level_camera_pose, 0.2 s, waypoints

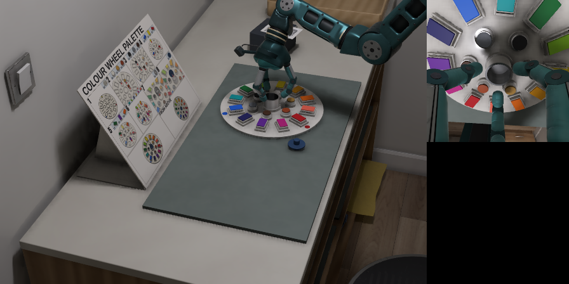R 136 1051 1693, 1 100 0, 69 0 73, 50, tips 0 -33 152, 29 17 152, -29 17 152. Base. Camera 1121, -1 58 81, 100 3 0
R534763673501600500569500573050t500500500i500500500m500500500 B500500500

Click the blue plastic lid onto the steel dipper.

R536760669501600500569499573051i501501500
